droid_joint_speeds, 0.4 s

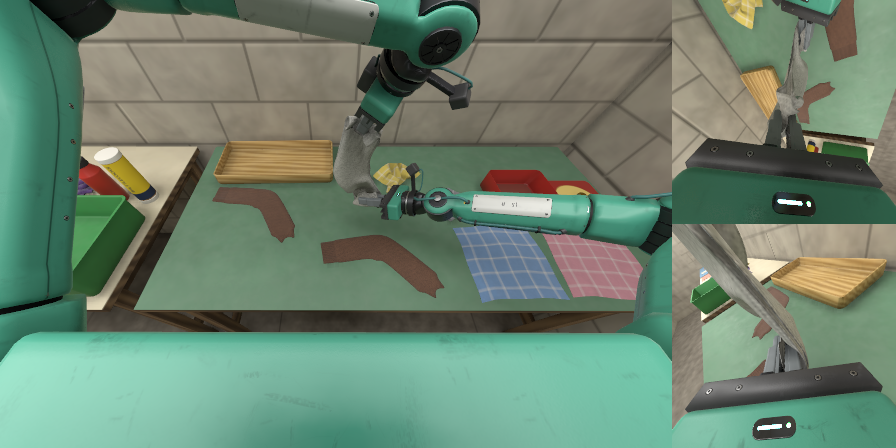R joints 76 53 -106 112 -46 0 -51, 574 -83 161, 40 84 -36, 85 -49 -19, 4. L joints 122 4 -99 98 93 -95 153, 537 -58 421, 46 24 -85, -82 49 -30, 8. Torso joints 682. Base. Head 0 54. Camera 128 -2 662, 58 0 -81, 0 -100 0

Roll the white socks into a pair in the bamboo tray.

[-0.04, 0.01, 0.04, 0.00, 0.51, 0.00, 0.52, 1.00, -0.03, -0.02, -0.02, 0.02, -0.03, 0.02, 0.04, 0.96, 0.000, 0.000, 0.000, 0.000, 0.00, 0.00]
